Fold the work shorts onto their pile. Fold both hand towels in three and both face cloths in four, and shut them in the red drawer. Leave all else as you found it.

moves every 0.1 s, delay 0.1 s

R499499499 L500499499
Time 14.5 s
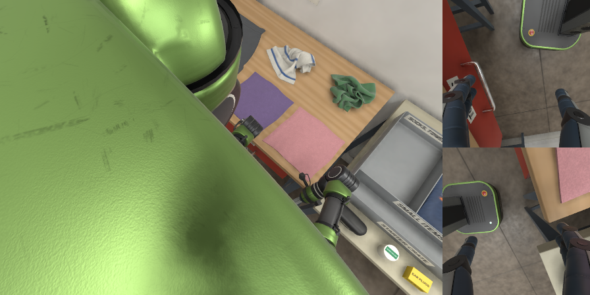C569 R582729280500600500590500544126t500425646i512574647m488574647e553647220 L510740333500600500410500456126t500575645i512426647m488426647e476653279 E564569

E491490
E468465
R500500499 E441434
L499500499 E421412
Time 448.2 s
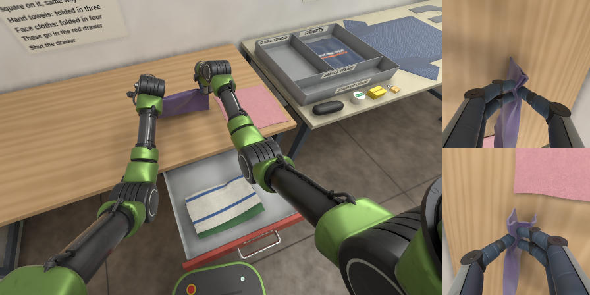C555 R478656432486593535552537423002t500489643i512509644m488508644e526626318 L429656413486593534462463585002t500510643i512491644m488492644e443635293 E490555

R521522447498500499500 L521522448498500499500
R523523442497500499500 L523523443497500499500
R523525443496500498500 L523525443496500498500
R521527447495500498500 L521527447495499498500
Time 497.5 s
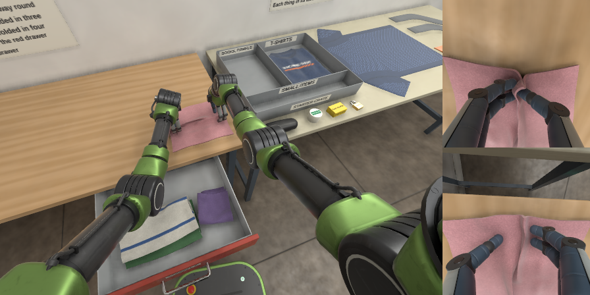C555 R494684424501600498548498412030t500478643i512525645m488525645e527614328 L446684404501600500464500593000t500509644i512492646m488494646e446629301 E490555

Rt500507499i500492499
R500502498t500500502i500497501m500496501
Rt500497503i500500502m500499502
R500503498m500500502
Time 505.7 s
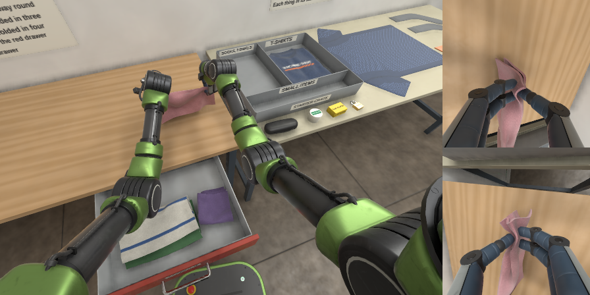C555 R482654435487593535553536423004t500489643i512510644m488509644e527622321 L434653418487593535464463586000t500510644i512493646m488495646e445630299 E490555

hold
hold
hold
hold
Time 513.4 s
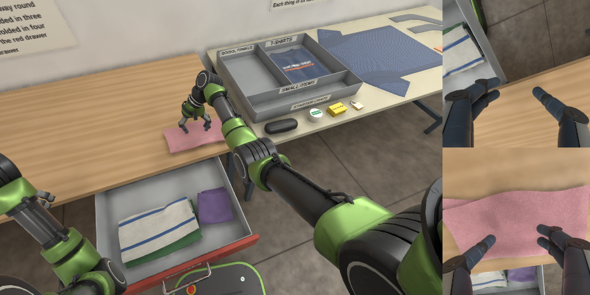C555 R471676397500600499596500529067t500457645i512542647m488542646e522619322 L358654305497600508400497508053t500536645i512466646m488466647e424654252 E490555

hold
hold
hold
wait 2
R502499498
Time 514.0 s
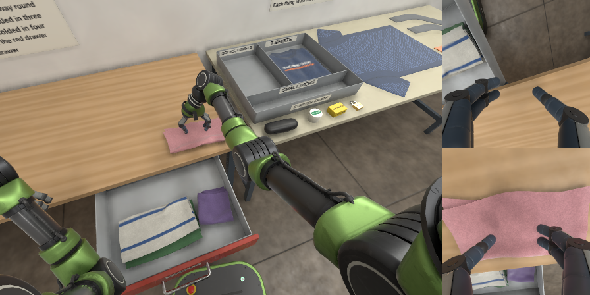C555 R470676397500600499596500529067t500457645i512542647m488542646e521619322 L358654305497600508400497507053t500536645i512466646m488466647e424654252 E490555

L502498499
hold
hold
hold
hold
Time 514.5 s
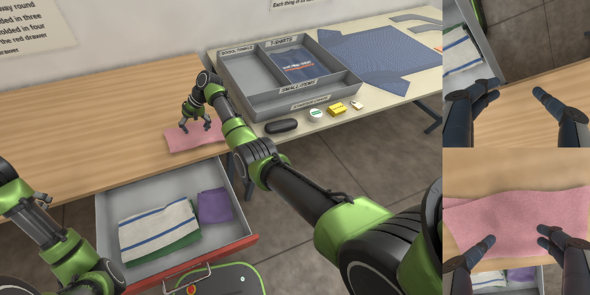C555 R471676396500600499596500529067t500457645i512542647m488542646e521619322 L358654305497600508400497507053t500536645i512466646m488466647e424654252 E490555

R501501499
R501504499
R502506499
R502506499501500500500
R502506499
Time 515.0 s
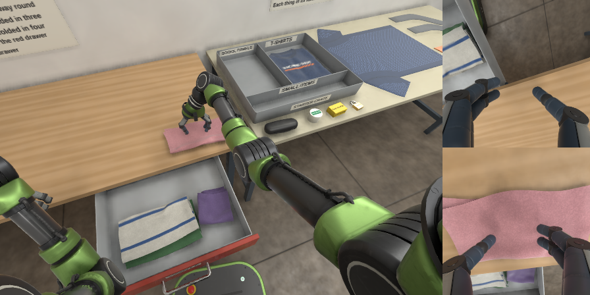C555 R471678397500600499596500529067t500457645i512542647m488542646e522619322 L358654305497600508400497507053t500536645i512466646m488466647e424654252 E490555

R501506499
R501506499
R501506499
R501506499
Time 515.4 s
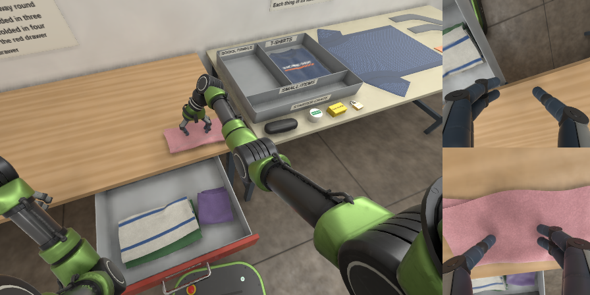C555 R471681397500600500596500529067t500457645i512542647m488542646e522620322 L358654305497600508400497507053t500536645i512466646m488466647e423654252 E490555

R501505500
R501504499
R501504499
R501504499
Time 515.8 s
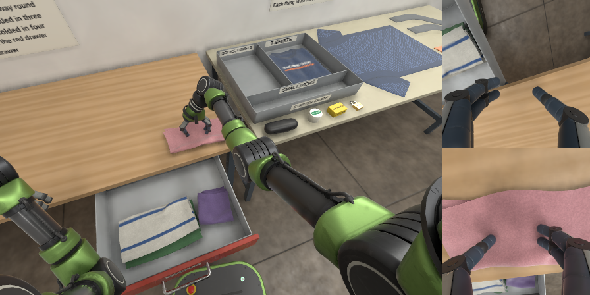C555 R471683397500600500596500529067t500457645i512542647m488542646e521619322 L358654305497600508400497507053t500536645i512466646m488466647e423654252 E490555

R501505499
R502505499 L501499500
R501499499 L501499500
hold
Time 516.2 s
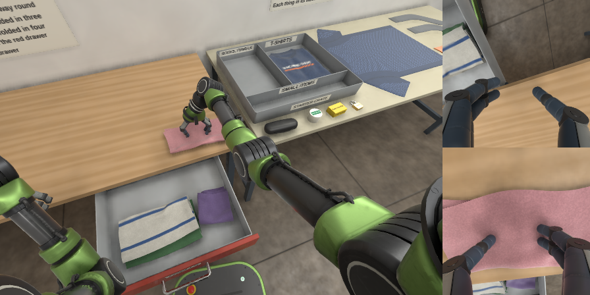C555 R471683397500600500596500529068t500457645i512542646m488542646e521619323 L358654305497600508400497507053t500536645i512466646m488466647e423654252 E490555

R501499499m500500501
Rt500499501 L501499499
hold
Ri500501500
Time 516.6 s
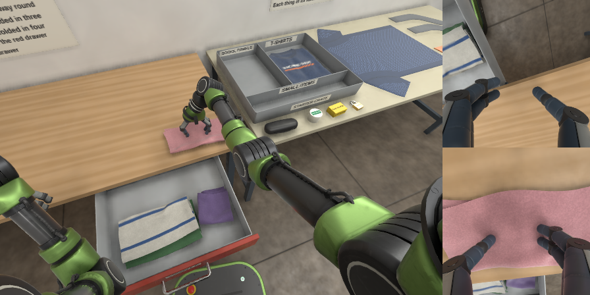C555 R471683397500600500596500529068t500457646i512542646m488542647e521619322 L358654305497600508400497507053t500536645i512466646m488466647e423654252 E490555

hold
R502502499
hold
R502503499
hold
Rt500500499
R501503498t500503499i500498500m500497499
Rt500509499i500492500m500492499
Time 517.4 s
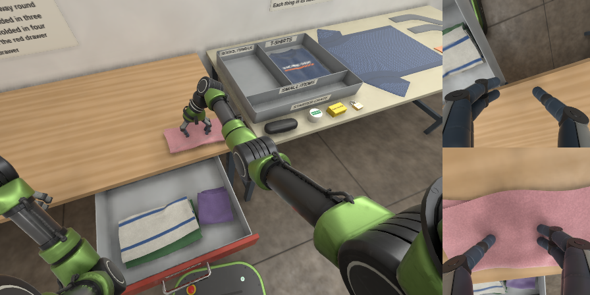C555 R471683397500600500596500529068t500457646i512542646m488542647e521619323 L358654305497600508400497507053t500536645i512466646m488466647e423654252 E490555

R501503498t500519497i500485498m500485498
Rt500522496i500481498m500482498
R501503498t500516497m500486498
R501503498t500507500m500491500
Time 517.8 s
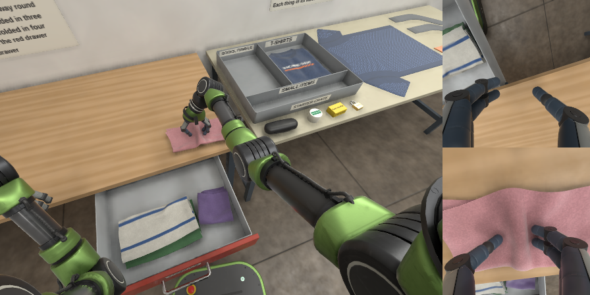C555 R471683397500600500596500529034t500476642i512527645m488527645e521619322 L358654305497600508400497507053t500536645i512466646m488466647e423654252 E490555

Rt500501501i500495500
R501503498t500499502i500498501m500498501
Rt500498501m500499501
Rt500498501i500500501m500500501
R501504498t500497501
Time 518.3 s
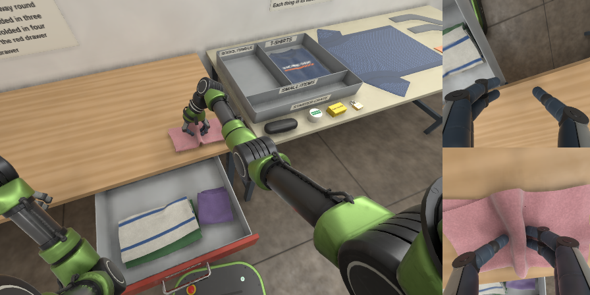C555 R471684397500600500596500529026t500479643i512522645m488522645e521619323 L358654305497600508400497507053t500536645i512466646m488466647e423654252 E490555

Rt500494502i500504501m500503501
Rt500489502i500509501m500509501
Rt500487502i500512502m500512502
Rt500488501i500512501m500512501
R502504498t500490501i500510501m500511501
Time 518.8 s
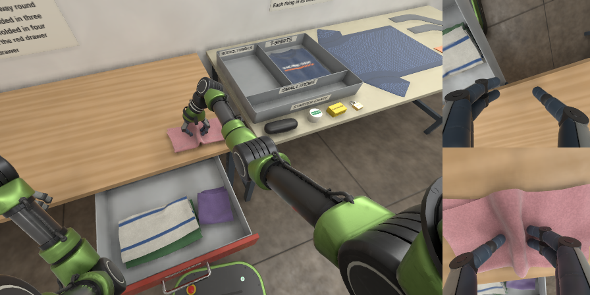C555 R471683397500600501596500529041t500470645i512528646m488528646e521619323 L358654305497600508400497507053t500536645i512466646m488466647e423654252 E490555

Rt500492501i500509501m500509501
Ri500507501m500508501
Rt500498500i500502501m500503501
Rt500509499i500494500m500494500
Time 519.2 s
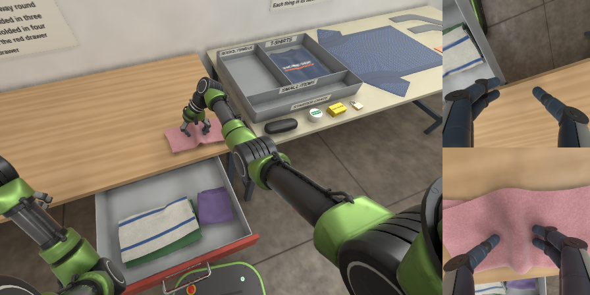C555 R471683397500600501596500529054t500464645i512535646m488535646e521619323 L358654305497600508400497507053t500536645i512466646m488466647e423654252 E490555

R503504498t500519496i500486498m500486498
Rt500527492i500479495m500480495
Rt500522493i500481496m500481496
R501503498t500510497i500489498m500489498
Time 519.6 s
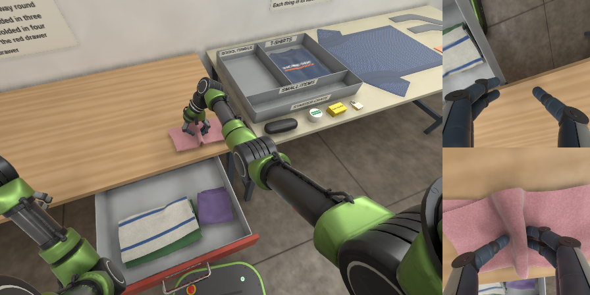C555 R471684397500600500596500529013t500488639i512517643m488517642e521619322 L358654305497600508400497507053t500536645i512466646m488466647e423654252 E490555

Rt500500502i500496501m500496501
R501502498t500497503i500499502m500499502
R501503498t500496503i500501502m500501502
R501504498t500496503m500501502
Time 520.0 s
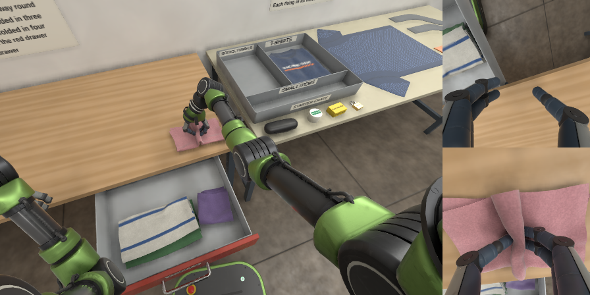C555 R471684397500600500596500529014t500485643i512516645m488516644e521619323 L358654305497600508400497507053t500536645i512466646m488466647e423654252 E490555

hold
Rt500495502i500504501m500504501
Rt500491502i500508502m500508502
Rt500489502i500510502m500510502
Rt500489502i500510502m500510502
R502504498t500490502i500510502m500510502
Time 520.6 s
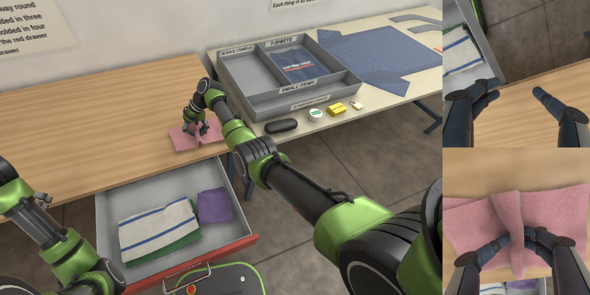C555 R471684397500600501596500529025t500478644i512520645m488520645e521619323 L358654305497600508400497507053t500536645i512466646m488466647e423654252 E490555

Rt500492502i500509502m500510502
Rt500493502i500509502m500509502
Rt500497501i500503501m500504501
R502504498t500507499i500495500m500496500
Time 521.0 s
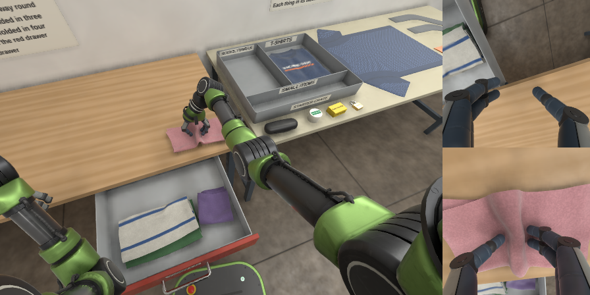C555 R471683397500600501596500529037t500472645i512526646m488526646e521619323 L358654305497600508400497507053t500536645i512466646m488466647e423654252 E490555

Rt500515496i500489498m500489498
Rt500521493i500484496m500484496
Rt500519492i500483495m500484495
Rt500511496i500489497m500489497
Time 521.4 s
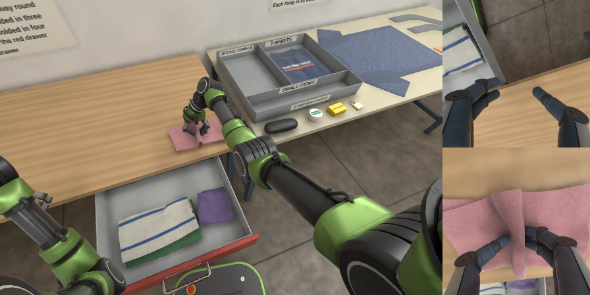C555 R471684397500600500596500529011t500488641i512515644m488515643e521619323 L358654305497600508400497507053t500536645i512466646m488466647e423654252 E490555

R501502497t500504500i500495500m500495500
Rt500500501i500498500m500499501
R501503497t500499502i500499501m500500502
R501504498t500498502i500500501m500501501
Rt500498501i500501501m500501501
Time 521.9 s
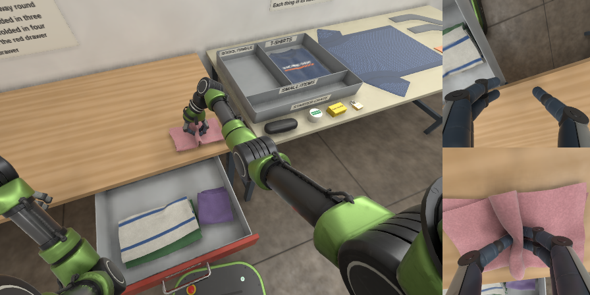C555 R471684397500600501596500529011t500486643i512514645m488514645e521619323 L358654305497600508400497507053t500536645i512466646m488466647e423654252 E490555

Rt500497501i500502501m500502501
Rt500496502i500503502m500503502
Rt500500501i500500501m500500501
Rt500505498i500496499m500497499
Rt500508497i500494498m500494498
R502504498t500510496i500492497m500492498
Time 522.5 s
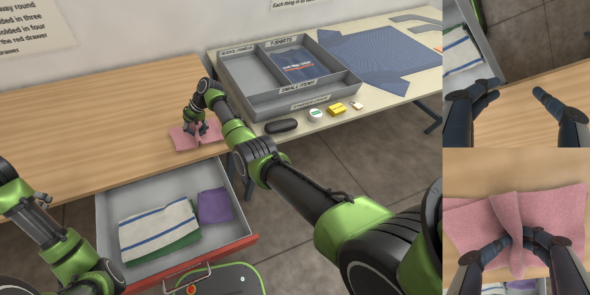C555 R471684398500600501596500529011t500486643i512514645m488514645e521618323 L358654305497600508400497507053t500536645i512466646m488466647e423654252 E490555

Rt500517493i500486495m500487496
Rt500519491i500485494m500486494
R501503497i500485494m500486494
Rt500518491i500485494m500485494
hold
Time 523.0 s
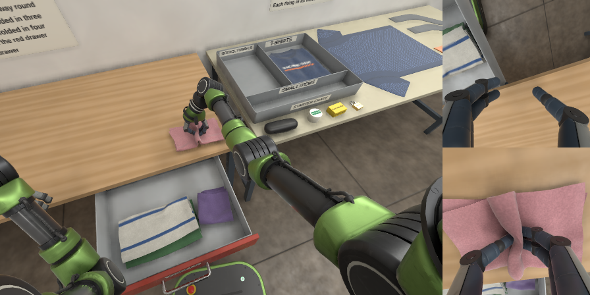C555 R471684397500600501596500529006t500489643i512513644m488512644e521619323 L358654305497600508400497507053t500536645i512466646m488466647e423654252 E490555

R501504497
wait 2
R501484498501499501500
R501468497502499501500
R501454497504499502500i500485494
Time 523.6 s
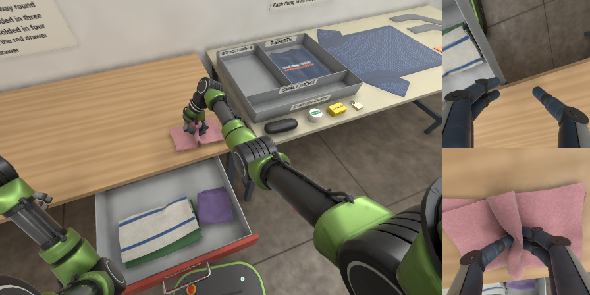C555 R471682397500600501596500529006t500489643i512512644m488511644e522620321 L358654305497600508400497507053t500536645i512466646m488466647e423654252 E490555

R500449495505499502500
R500448491505498502500
R500448487506498502500
R500451479507498503500
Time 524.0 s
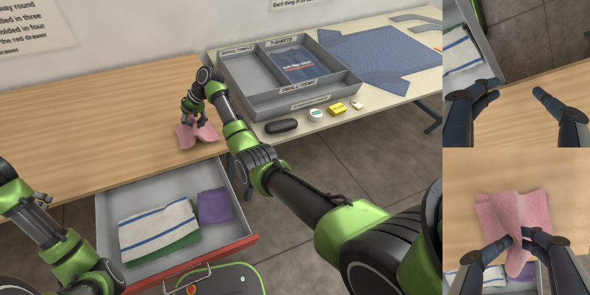C555 R470665395497600507595500531005t500489643i512512644m488511644e522625318 L358653305497600508400497507053t500536645i512466646m488466647e423654252 E490555

R501456471507499503500
R501469463506499501500
R502482459505499499500
R502493454504499496500
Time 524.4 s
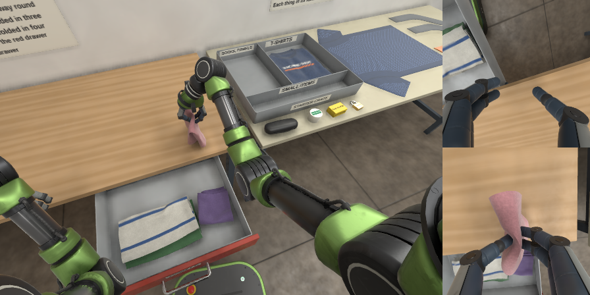C555 R470652386495599515595500532005t500489643i512512644m488511644e523632310 L358654305497600508400497507053t500536645i512466646m488466647e423654252 E490555

R503497451504500495500
R503499447504500494500
R504500445503500494500
R504500443503500494500
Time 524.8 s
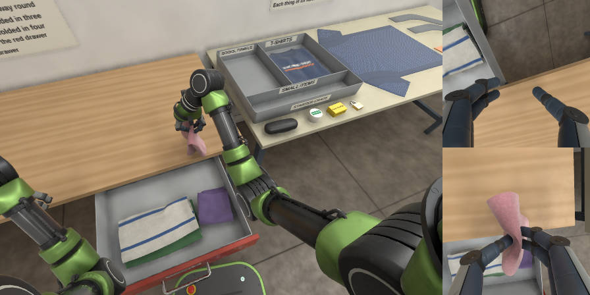C555 R471651370500598520594493532005t500489643i512512645m488511644e524641299 L358654305497600508400497507053t500536645i512466646m488466647e423654252 E490555

R503500443503500494500t500518491
R502501445503500494500
R501502447503500493500
R499506449503501492500t500518491
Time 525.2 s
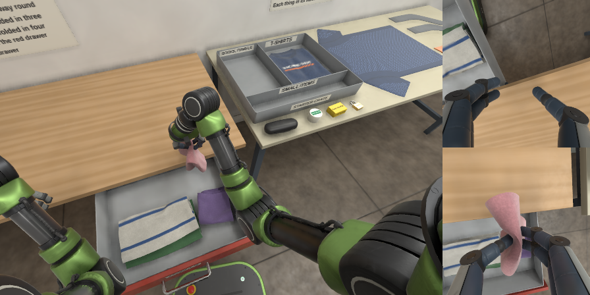C555 R472651352507597524594485532005t500489643i512512645m488511644e525647287 L358654305497600508400497507053t500536645i512466646m488466647e423654252 E490555

R497511450503502490500
R495519451504502489500
R494525452504502488500
R492530455504502488500
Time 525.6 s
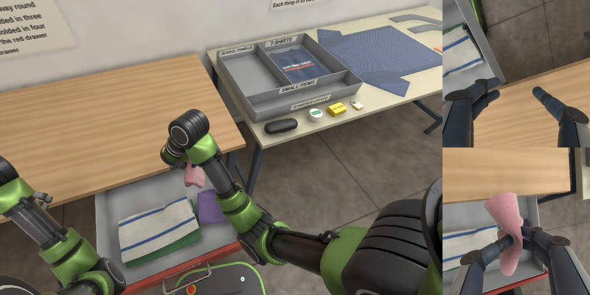C555 R471655335518594528592473529005t500489642i512512645m488511644e526651276 L358654305497600508400497507053t500536645i512466646m488466647e423654252 E490555

R490533459504503489500t500518491i500484493
R488536463505503488500
R486537468505503487500
R484540472505503486500m500485494
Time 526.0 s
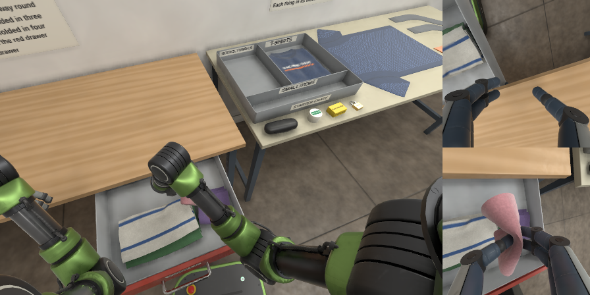C555 R467667322532589532588459524005t500490642i512512645m488511645e527654267 L358654305497600508400497507053t500536645i512466646m488466647e423654252 E490555

R484540476505503487500
R488530483504502491500
hold
R499505497
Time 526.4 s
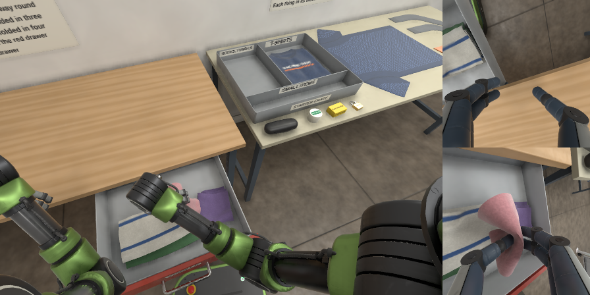C555 R463678315546582535582446519005t500490642i512513645m488512645e525653264 L358654305497600508400497507053t500536645i512466646m488466647e424654252 E490555

hold
hold
hold
hold
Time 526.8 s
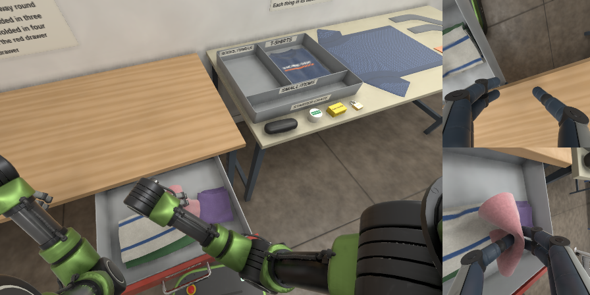C555 R463679315546581536582446519005t500490642i512513645m488512645e525653264 L358654305497600508400497507053t500536645i512466646m488466647e423654252 E490555

hold
hold
hold
hold
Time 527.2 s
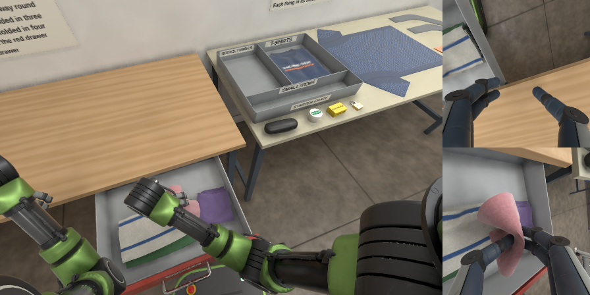C555 R463679315546582536582446519005t500490642i512513645m488512645e525653264 L358654305497600508400497507053t500536645i512466646m488466647e424654252 E490555

hold
hold
hold
hold
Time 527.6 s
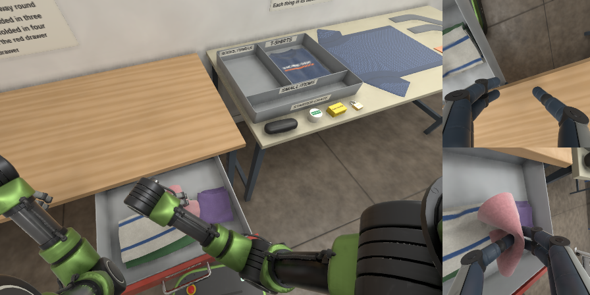C555 R463679315546582535582446519005t500490642i512513645m488512645e525653264 L358654305497600508400497507053t500536645i512466646m488466647e424654252 E490555

hold
hold
hold
hold
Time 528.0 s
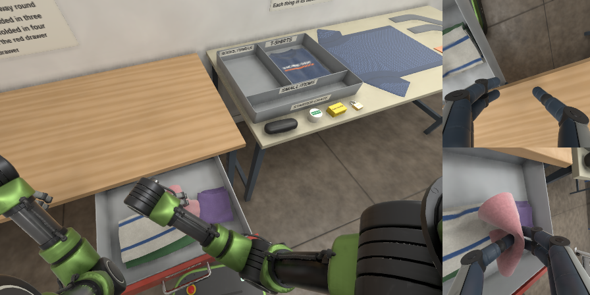C555 R463679315546582535582446519005t500490642i512513645m488512645e525653264 L358654305497600508400497507053t500536645i512466646m488466647e423654252 E490555

hold
R488498495497499506500
R475496490493498512500
R466495487491497517500
